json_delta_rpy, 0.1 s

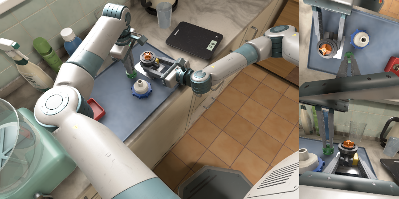R 707 -29 973, 93 23 -30, 24 -97 0, 66. L 716 69 1006, 1 0 -100, -58 81 -1, 12. Base. Camera 217 255 1650, 44 -22 -87, -57 -82 -8

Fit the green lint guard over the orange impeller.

{"right": {"grip": 0.44}, "left": {"position": {"x": -0.3, "y": -4.6, "z": 18.6}, "rotation": {"roll": -0.6, "pitch": -0.6, "yaw": 2.0}, "grip": 0.08}}
